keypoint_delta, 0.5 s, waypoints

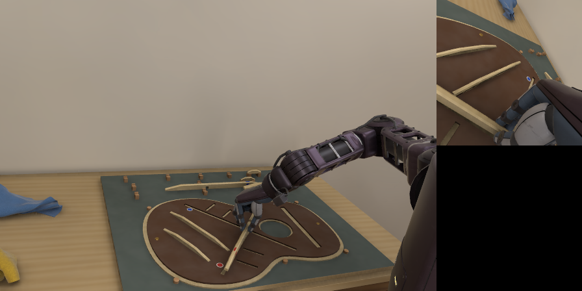R 132 510 831, 3 100 1, -89 3 46, 5, tips 12 27 105, 20 43 106, 5 46 105, -8 35 51, -18 34 46. Base. Camera 558, 5 35 93, 99 -13 0

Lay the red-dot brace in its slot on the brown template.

R496507502501500499510500496t502506499i500499500m500499500r500500500l500500500 B500500500
